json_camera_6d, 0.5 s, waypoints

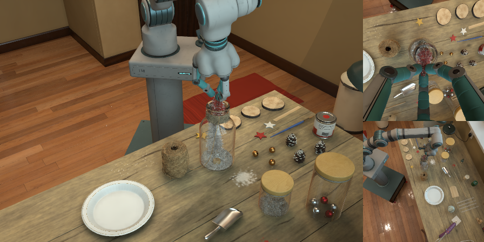R 102 -82 1107, 9 62 78, 99 6 -16, 8, tips 0 -14 177, 12 7 178, -11 7 177. Camera 889, -4 -80 -59
{"arm": {"position": [0.102, -0.082, 1.107], "rotation": [0.145, -0.779, 0.609, 0.986, 0.060, -0.159], "gripper": 0.008, "thumb": [0.000, -0.014, 0.177], "index": [0.012, 0.007, 0.178], "middle": [-0.011, 0.007, 0.177]}}

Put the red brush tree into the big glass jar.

{"arm": {"position": [0.105, -0.083, 1.108], "rotation": [0.027, -0.780, 0.626, 0.998, -0.018, -0.065], "gripper": 0.000, "thumb": [0.000, -0.010, 0.176], "index": [0.009, 0.005, 0.176], "middle": [-0.008, 0.005, 0.176]}}
